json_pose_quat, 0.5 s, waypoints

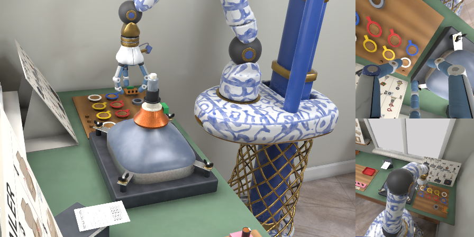R 443 -82 158, -1 1 -100, 2 100 1, 60, tips 0 -38 147, 33 19 146, -33 19 147. Base. Camera 819 1152 711, -37 -81 -46, -92 38 8
{"arm": {"position": [0.443, -0.082, 0.158], "rotation": [0.005, -0.009, -1.000, -0.005], "gripper": 0.060, "thumb": [0.000, -0.038, 0.147], "index": [0.033, 0.019, 0.146], "middle": [-0.033, 0.019, 0.147]}, "base": [0.000, 0.000, 0.000]}

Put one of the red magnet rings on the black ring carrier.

{"arm": {"position": [0.440, -0.173, 0.033], "rotation": [0.000, 0.183, -0.983, -0.005]}}
